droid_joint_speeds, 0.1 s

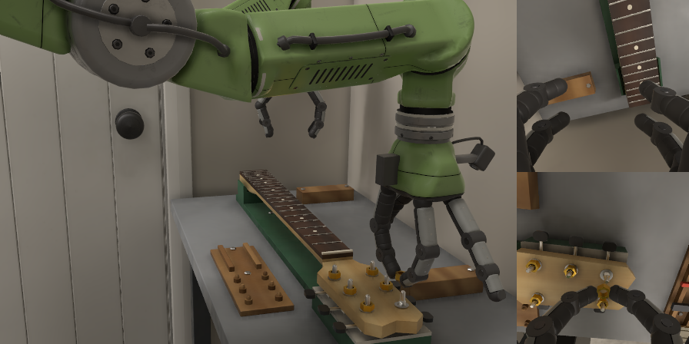R joints -11 -25 82 37 142 115 -127, 472 -124 949, 0 0 -100, 16 -99 0, 126, tips 18 -104 128, 18 103 128, -18 13 145, -18 -13 144. L joints 28 3 46 65 118 150 75, 482 412 1014, 0 0 -100, -97 26 0, 66, tips 19 41 146, 18 -41 146, -18 -41 146, -18 41 146. Torso joints 843. Base. Camera 159 -706 1222, 22 94 -24, 97 -23 0

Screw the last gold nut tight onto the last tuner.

[0.02, 0.08, -0.08, -0.07, 0.04, -0.07, -0.16, 0.00, 0.000, 0.000, 0.000, 0.000, 0.000, 0.000, 0.000, 0.000, 0.000, 0.000, 0.000, 0.000, 0.00, 0.01, -0.01, 0.00, 0.00, 0.00, 0.00, 0.47, 0.000, 0.000, 0.000, 0.000, 0.000, 0.000, 0.000, 0.000, 0.000, 0.000, 0.000, 0.000, 0.000, 0.000, 0.000, 0.00]
